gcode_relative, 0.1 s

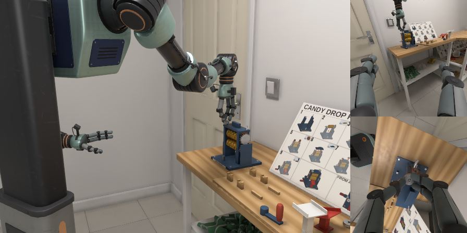R 645 -225 1036, 1 0 -100, 98 -22 1, 10, tips 0 -15 145, 12 12 146, -12 14 146. L 373 226 931, 44 -90 -2, -88 -43 -19, 126, tips 0 75 145, 12 -74 147, -12 -74 147. Base. Camera -523 -693 1339, 83 51 -23, 52 -85 -2

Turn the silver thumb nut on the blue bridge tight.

T1 G91 G1 X0.5 Y0.7 Z0.1 A-0.1 B-0.2 C-12.0 S13.8
